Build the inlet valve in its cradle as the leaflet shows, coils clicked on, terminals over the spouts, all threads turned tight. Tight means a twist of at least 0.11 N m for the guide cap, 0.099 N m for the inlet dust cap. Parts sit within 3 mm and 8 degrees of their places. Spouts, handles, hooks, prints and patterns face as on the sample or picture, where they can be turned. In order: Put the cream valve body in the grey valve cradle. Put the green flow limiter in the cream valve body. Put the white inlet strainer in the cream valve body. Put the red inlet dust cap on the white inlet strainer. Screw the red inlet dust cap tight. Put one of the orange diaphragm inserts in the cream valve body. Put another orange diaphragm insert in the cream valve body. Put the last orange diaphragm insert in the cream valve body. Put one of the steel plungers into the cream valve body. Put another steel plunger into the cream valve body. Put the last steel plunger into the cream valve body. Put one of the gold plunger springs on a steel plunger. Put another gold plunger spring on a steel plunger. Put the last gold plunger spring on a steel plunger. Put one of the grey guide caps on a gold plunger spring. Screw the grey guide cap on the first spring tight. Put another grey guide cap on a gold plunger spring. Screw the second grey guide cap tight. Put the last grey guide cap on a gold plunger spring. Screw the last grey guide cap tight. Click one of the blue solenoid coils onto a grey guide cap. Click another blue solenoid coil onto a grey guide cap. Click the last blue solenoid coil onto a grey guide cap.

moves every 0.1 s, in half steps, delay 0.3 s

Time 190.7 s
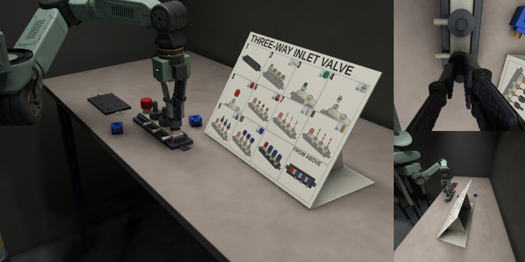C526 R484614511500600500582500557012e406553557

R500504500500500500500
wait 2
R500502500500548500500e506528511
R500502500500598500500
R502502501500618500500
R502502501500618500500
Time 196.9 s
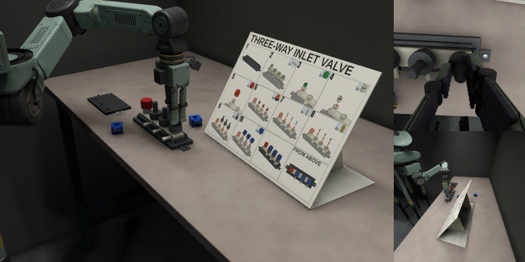C526 R484617511500600500573500432020e408559559

hold
hold
R500500500
hold
R500500500500508500500e503510503
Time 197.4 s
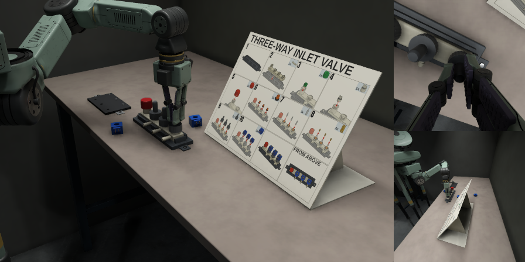C526 R484616511500600500586500448012e407558559

R500500500500546500500e505526508
R500502500500588500500
R502502501500608500500
R502502501500612500500
R502502501500612500500
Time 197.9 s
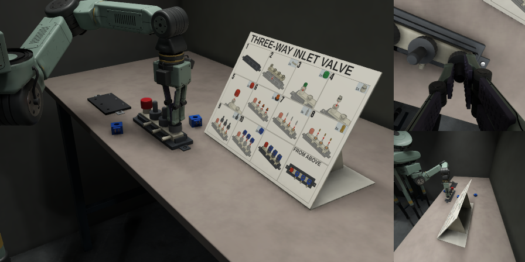C526 R484617511500600500571500430012e409563560

R502502501500612500500e507524505
R501502498500614500500e504508501
R501502498500614500500e501508503
R501502498500612500500e498494499
R503502499500610500500
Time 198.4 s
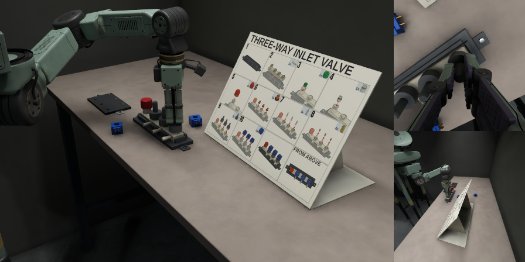C526 R484617511500600500476500403012e411570562

R503502499500610500500e498494499
R501502498500612500500
R500502500500614500500e504510501
R500502500500612500500e498496499
R500502500500616500500
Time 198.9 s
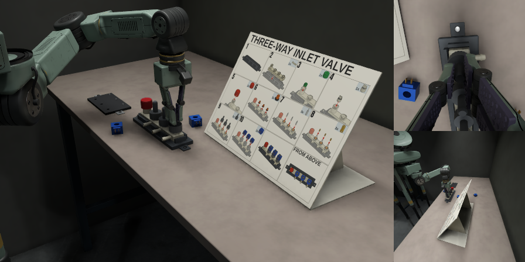C526 R485617511500600500404500472012e411570562

R500502500500614500500e501496498
R501502498500612500500e503500499
R500502500500612500500e498496499
R500502500500612500500e498496499
R500502500500614500500
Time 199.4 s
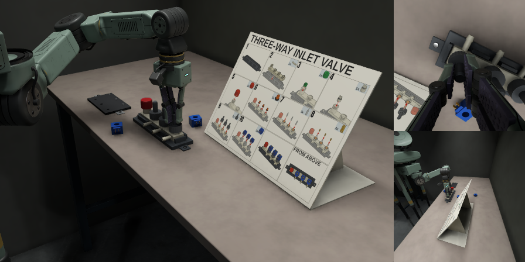C526 R485617511500600500427500569012e411571562

R498502499500614500500
R500502500500606500510
R500502500500566500508
R500500500500526500500
hold
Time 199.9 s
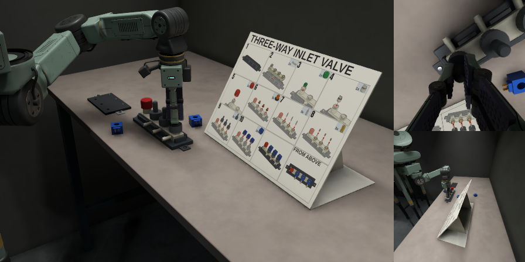C526 R484617511500600500522500598012e413575563

hold
hold
R500500500500452500500
R500500500500406500500
R501500498500388500500
